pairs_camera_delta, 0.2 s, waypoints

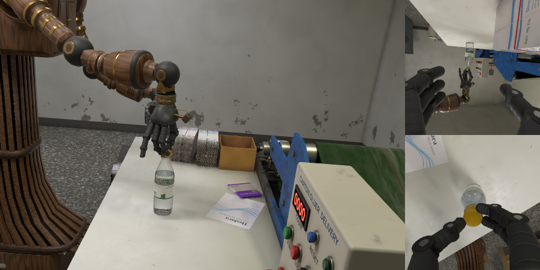R -119 41 1189, -6 95 31, -54 23 -81, 23, tips 0 -19 144, 23 14 146, 0 21 146, -23 77 145. L -190 -74 1701, 15 54 -83, 98 2 19, 87, tips 0 53 145, 23 -51 146, 0 -52 147, -23 -51 147. Camera 662, 8 -94 -32

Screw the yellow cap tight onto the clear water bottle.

R: position x=+0 y=+12 z=-6 rotation rx=-0.4 ry=-0.1 rz=-0.2 grip=-15 thumb thumb_x=+0 thumb_y=+23 thumb_z=-10 index index_x=+0 index_y=-16 index_z=-7 middle middle_x=+0 middle_y=-22 middle_z=-9 ring ring_x=+0 ring_y=+0 ring_z=+0 | L: position x=+0 y=+0 z=+1 rotation rx=-0.1 ry=+0.0 rz=+0.0 grip=-1 thumb thumb_x=+0 thumb_y=+0 thumb_z=+0 index index_x=+0 index_y=-1 index_z=+0 middle middle_x=+0 middle_y=+0 middle_z=+0 ring ring_x=+0 ring_y=+0 ring_z=+0
